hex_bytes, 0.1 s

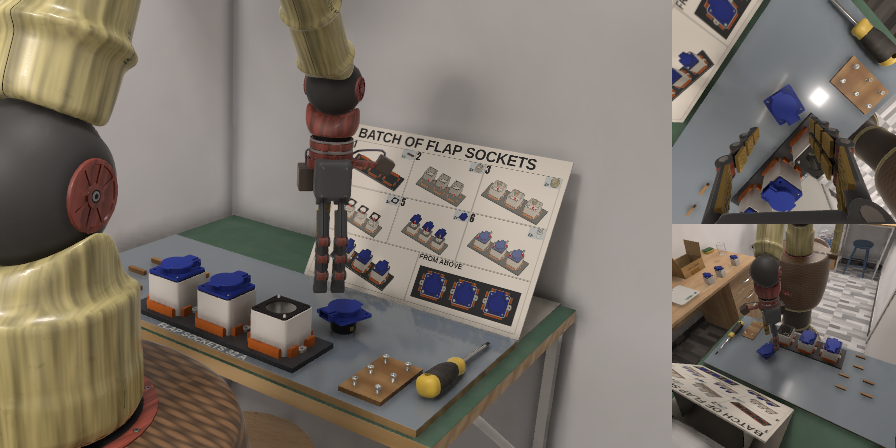R 5 447 1131, 0 100 0, 13 0 -99, 80. Camera 559, 1 31 95, 100 -5 0

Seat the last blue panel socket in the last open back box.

83880481F8017FD716650
